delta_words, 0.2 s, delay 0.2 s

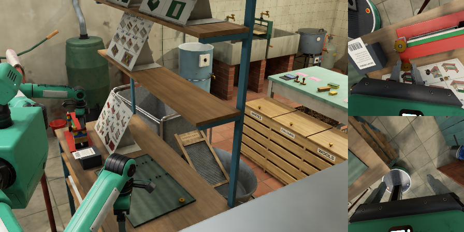R -158 771 811, 0 100 0, 5 0 -100, 110. L -551 931 1781, 0 100 -1, -1 1 100, 26. Base. Camera 1957, 0 44 90, 100 0 0

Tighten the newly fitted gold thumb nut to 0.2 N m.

R right 0 L away 2 cw 41 close 26 B500500500
